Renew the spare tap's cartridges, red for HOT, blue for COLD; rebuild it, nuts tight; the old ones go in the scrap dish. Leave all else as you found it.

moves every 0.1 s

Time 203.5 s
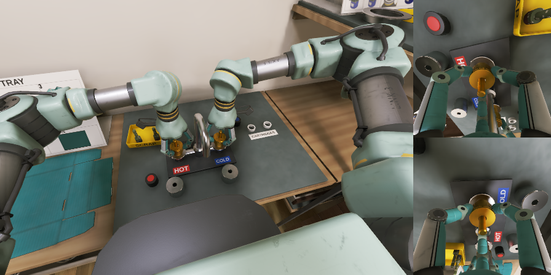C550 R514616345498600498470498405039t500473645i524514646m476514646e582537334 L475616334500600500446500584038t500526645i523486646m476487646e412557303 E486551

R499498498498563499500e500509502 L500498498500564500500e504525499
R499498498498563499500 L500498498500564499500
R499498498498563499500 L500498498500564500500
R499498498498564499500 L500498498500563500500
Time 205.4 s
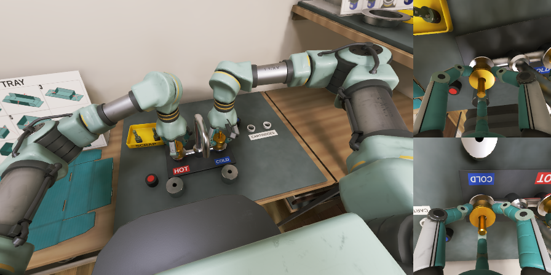C550 R514617344498600498404499527039t500473646i524514646m476514645e583545334 L475617334500600500583500556038t500527646i524486646m476486646e415573302 E486551

Rt500499500i501500500m499500500 Lt500501500i501500500m499500500
R499498498t500498500i502501500m499501500 Lt500502500i502499500m498499500
Rt500497499i503502499m498502500 Lt500503499i502498499m498498499
Lt500503500i503498500m497498500
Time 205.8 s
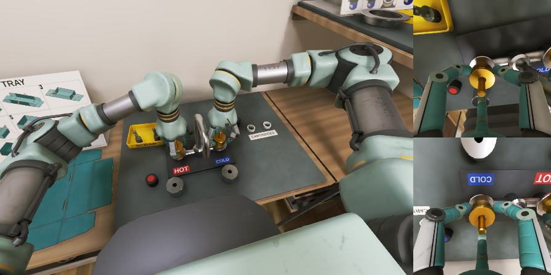C550 R514616344498600498404498527045t500470646i526515646m474515646e583545334 L475616334500600500583500556044t500530646i526485646m474485646e415573302 E486551

Rt500498500m499501500 Lt500503500i502498500
Rt500499500i502501500m499501500 Li503498500
R499499499501494500500t500498501m498501501 L499498499500494500500t500502500i502499500
R499499499501476501500t500498501i502501501 L499498499500476500500m499499500
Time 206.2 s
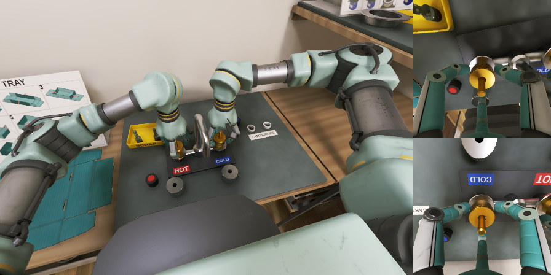C550 R514616345498600498403498526049t500468646i528517646m472517646e583545334 L475616334500600500582500557050t500533646i529483646m472483646e415573302 E486551

R499498499502456501500t500498501e495491501 L499498499500456500500t500501500
R500498498502443501500m499500500 L500498498501443500500
R500498498502438501500t500499500m499500500 L500499498500438500500t500501500m499500500e496483502
R500499498502437501500 L500499498500437500500
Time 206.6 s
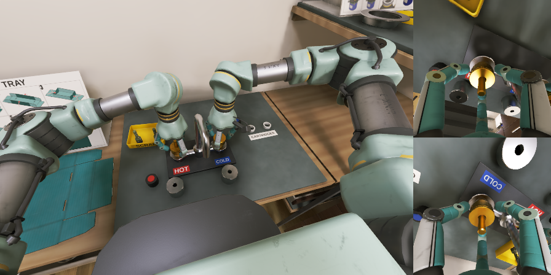C550 R514617345498600498408497462053t500466647i530518647m471517647e583542334 L475617334500600500530500595052t500534646i529483646m470483646e413567303 E486551

R499499499501436502500e495487500 L499499499500436500500
R499498499501436502500 L499498499501437500500
R499498499502437501500 L499498499501437500500
R500499498502437501500 L499499498500437500500e498481501
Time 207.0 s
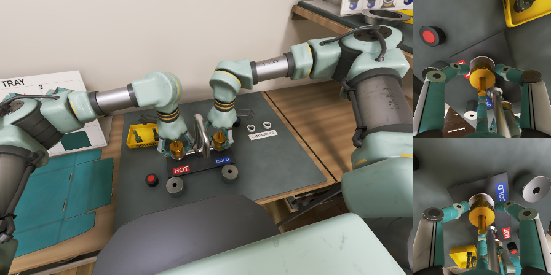C550 R514616344498600498458497409053t500465646i530518647m470517647e582537334 L475616334500600500458500591052t500535646i529483646m470483646e412559303 E486551

R500498498502437502500 L499499499500436500500
R500499498502437502500 L500499499500436500500
R499498499502437502500 L500498499500437500500
R499498499502436501500e496495501 L500498499500437500500e502482501
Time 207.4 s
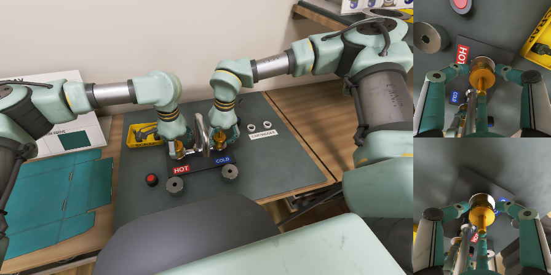C550 R514616344497600498530499405053t500465646i530518647m470517647e581534334 L475616334500600500408500539052t500535646i529483646m470483646e412551304 E486551

R499498499502436501500e493491501 L499498498500437500500
R499499498502436501500 L499499498500437500500
R500499498502443501500 L499499498500443500500
R500499498501461501500 L500499499500461500500
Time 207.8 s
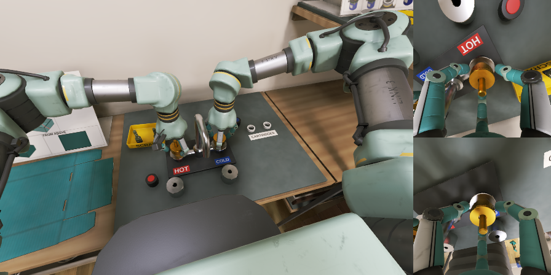C550 R514617344498600498585501447053t500465646i530518647m470517647e579532334 L475617334500600499405500470052t500535646i529483646m470483646e413545304 E486551

hold
L500498499
hold
hold
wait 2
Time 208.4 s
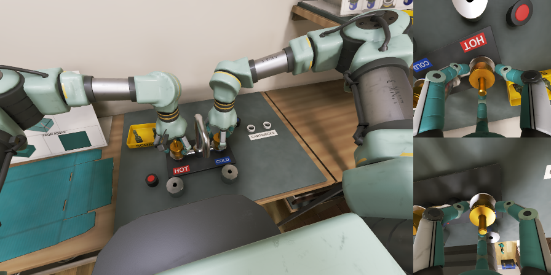C550 R514617344498600498590501456053t500465646i530518647m470517647e579531334 L475616334500600499408500461052t500535646i529483646m470483646e413543304 E486551

R500499499
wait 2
Rt500505500i496497500m505497500 Lt500496500i496502500m504502500
hold
Rt500505500i496497500 Li496502500
Rt500505500i495497500m505497500 Lt500496500i496502500m503502500
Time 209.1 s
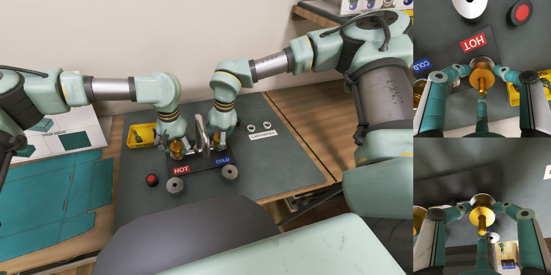C550 R514617345498600498590501455044t500470647i526515647m475515647e579532334 L475616334500600499408500461045t500531646i526485646m473485646e413543304 E486551

Rt500500501m505497500 Li496502500m503502500
Rt500507497i490494496m510494496 Lt500496500i501500500m504502500
Rt500520492i476486487m524486487 Lt500499500i497502499m503501499
Rt500531484i464479475m536480475 Lt500486495i481511491m518510492
